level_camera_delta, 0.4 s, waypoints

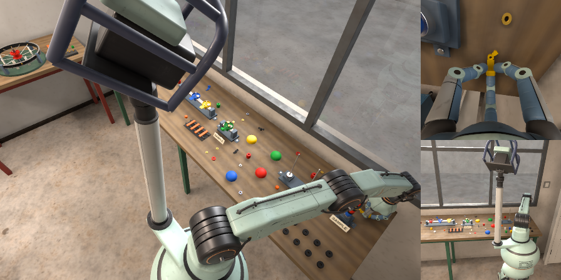R 688 1005 433, 1 100 1, 92 -1 39, 14, tips 0 -15 146, 13 7 146, -13 7 146. Base. Camera 1021, 0 76 64, 100 0 0

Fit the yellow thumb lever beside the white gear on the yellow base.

R500446500500500500487t500508496i489494494m511494494 B500500500
